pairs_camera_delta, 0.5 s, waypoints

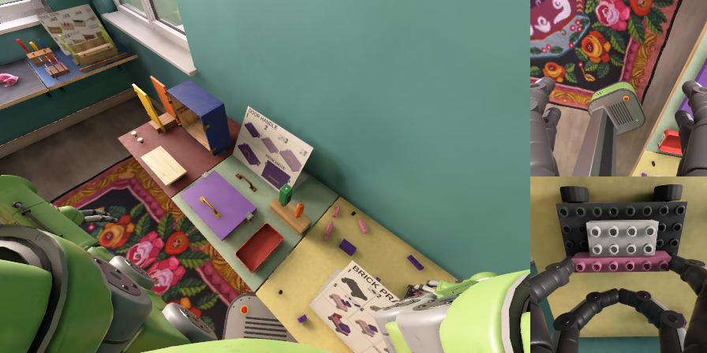R 624 453 784, 0 56 83, -72 -57 39, 88, tips 19 -49 146, 18 55 145, -18 4 139, -18 -5 139. L -531 185 634, 0 57 82, 51 -71 49, 126, tips 18 74 147, 18 -74 147, -18 -74 147, -18 74 147. Base. Camera 956, 0 -57 -82

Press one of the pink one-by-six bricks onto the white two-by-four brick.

R: position x=-2 y=+2 z=+2 rotation rx=-0.4 ry=+0.1 rz=+0.5 grip=-14 thumb thumb_x=+0 thumb_y=+45 thumb_z=-12 index index_x=+1 index_y=-65 index_z=-19 middle middle_x=+0 middle_y=-25 middle_z=-16 ring ring_x=+0 ring_y=+25 ring_z=-16 | L: position x=+1 y=-1 z=-1 rotation rx=+0.2 ry=+0.2 rz=+0.3 | base forward=+1 left=+0 turn_left=+0.0
